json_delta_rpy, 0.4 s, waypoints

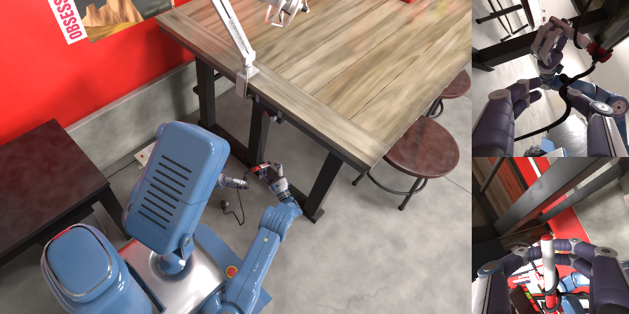R 647 125 359, 26 92 30, -43 39 -82, 11, tips 0 -17 131, 12 11 130, -12 11 130. L 528 138 295, 48 -86 16, -39 -5 92, 26, tips 0 23 146, 12 -21 146, -12 -21 146. Camera -26 -311 1491, 43 40 -81, 71 -70 3

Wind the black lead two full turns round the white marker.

{"right": {"position": {"x": 0.1, "y": -0.1, "z": 0.2}, "rotation": {"roll": 0.1, "pitch": 0.2, "yaw": 0.0}, "grip": 0.00, "thumb": {"thumb_x": 0.0, "thumb_y": 24.1, "thumb_z": -17.3}, "index": {"index_x": 0.0, "index_y": -17.9, "index_z": -11.2}, "middle": {"middle_x": 0.0, "middle_y": -17.3, "middle_z": -9.9}}, "left": {"position": {"x": -3.0, "y": -0.3, "z": 5.2}, "rotation": {"roll": -0.1, "pitch": 0.0, "yaw": 0.0}, "grip": 0.10, "thumb": {"thumb_x": 0.0, "thumb_y": -8.6, "thumb_z": 0.1}, "index": {"index_x": 0.0, "index_y": 6.2, "index_z": 0.1}, "middle": {"middle_x": 0.0, "middle_y": 8.0, "middle_z": 0.0}}}
